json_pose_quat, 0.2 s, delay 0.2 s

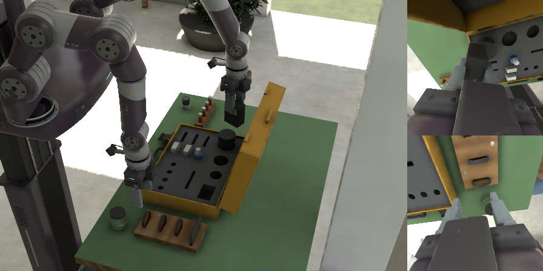R 324 -150 112, 1 0 -100, -3 -100 0, 60. L 500 233 187, 0 0 -100, -46 -89 0, 38. Base. Camera 773 -1083 1177, -21 74 -64, 96 28 0
{"right": {"position": [0.324, -0.150, 0.112], "rotation": [0.001, -1.000, 0.017, -0.004], "gripper": 0.060}, "left": {"position": [0.500, 0.233, 0.187], "rotation": [0.001, -0.971, 0.237, 0.000], "gripper": 0.038}, "base": [0.000, 0.000, 0.000]}

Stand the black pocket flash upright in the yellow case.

{"right": {"position": [0.264, -0.184, 0.089], "rotation": [0.001, -1.000, 0.022, 0.001]}, "left": {"position": [0.489, 0.108, 0.180], "rotation": [-0.001, -0.872, 0.490, 0.002], "gripper": 0.030}}
